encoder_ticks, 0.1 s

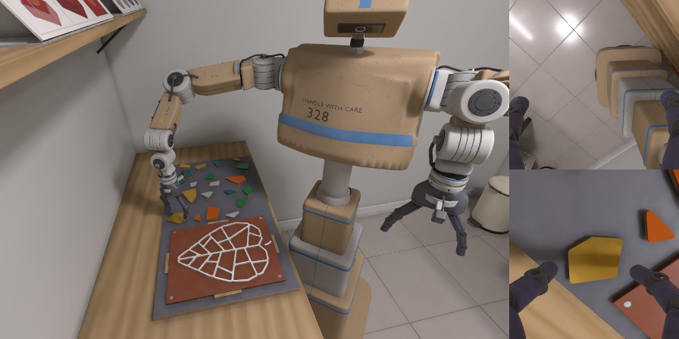R joints 83 62 -123 81 -51 3 25, 336 -503 55, 0 0 -100, 6 100 0, 71, tips 0 -44 146, 0 44 147. L joints 119 40 -111 125 -76 17 -96, 324 260 285, 0 0 -100, 0 -100 0, 126, tips 0 75 146, 0 -74 147. Torso joints 627. Base. Camera 868 157 753, -72 -42 -55, -49 87 -3
2996,2750,649,2972,1469,2076,2328,71,0,-44,146,0,44,147,3399,2498,786,3469,1186,2236,951,126,0,75,146,0,-74,147,627,0,0,2048

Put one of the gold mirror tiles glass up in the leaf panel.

2988,2748,648,2965,1477,2078,2325,72,0,-44,146,0,44,147,3399,2498,786,3469,1186,2236,951,126,0,75,146,0,-74,147,627,0,0,2048
